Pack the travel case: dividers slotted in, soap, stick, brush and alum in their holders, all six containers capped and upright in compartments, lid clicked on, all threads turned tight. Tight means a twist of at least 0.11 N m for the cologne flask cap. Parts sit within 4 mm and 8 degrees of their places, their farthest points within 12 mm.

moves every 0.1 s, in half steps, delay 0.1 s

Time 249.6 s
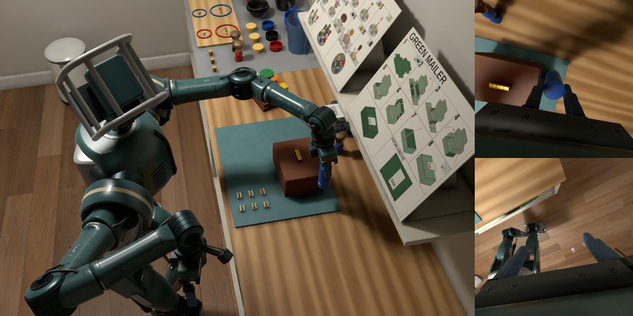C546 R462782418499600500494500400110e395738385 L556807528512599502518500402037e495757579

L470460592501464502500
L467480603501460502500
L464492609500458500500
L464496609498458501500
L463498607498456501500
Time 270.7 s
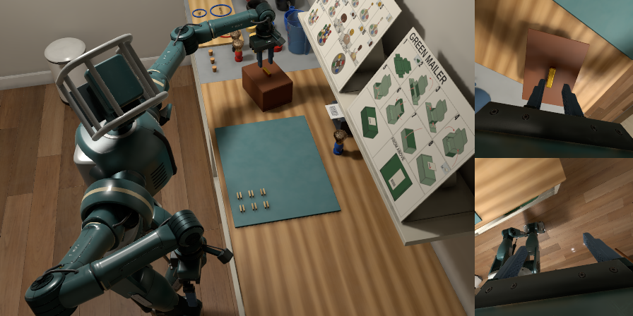C546 R462782418499600500494500400110e395738385 L514806667500600500410500456034e443762644

L417474488
L434494489
L460508492
L479512496
L492508498
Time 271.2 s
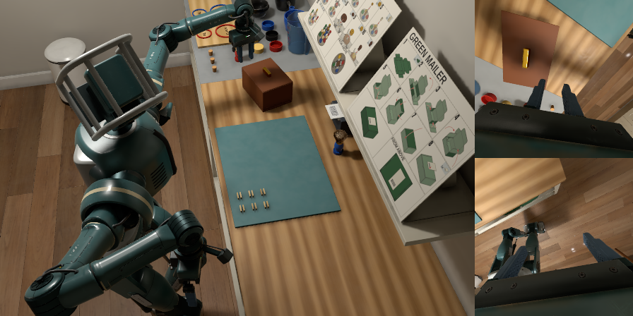C546 R462782418499600500494500400110e395738385 L496800664500600500410500456034e425763648

L497502499
hold
hold
hold
hold
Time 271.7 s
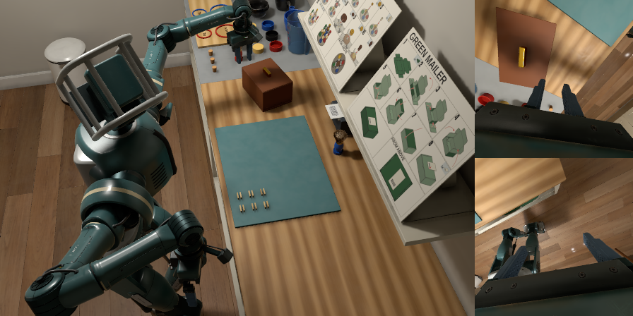C546 R462782418499600500494500400110e395738385 L495801664500600500410499456034e424763648

hold
hold
hold
hold
hold
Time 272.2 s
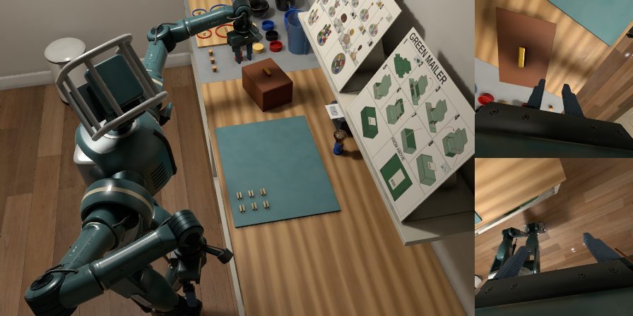C546 R462782418499600500494500400110e395738385 L495801664500600500410499456034e424763648

done
